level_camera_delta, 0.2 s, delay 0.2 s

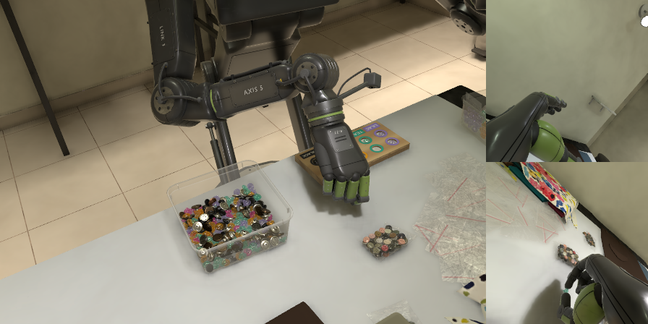R 130 576 600, -3 100 -2, 34 -1 -94, 2, tips 18 34 106, 19 57 108, 6 44 67, -10 42 60, -21 40 55. L 293 213 619, -79 11 -60, -57 22 79, 96, tips 15 12 123, 21 -106 124, 4 -106 125, -13 -107 122, -28 -104 102. Camera 602, -5 62 78, 100 9 0

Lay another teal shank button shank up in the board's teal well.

R500499500502502496499t500502499i500497499m500500500r500500500l500500500 L500500500500500500500
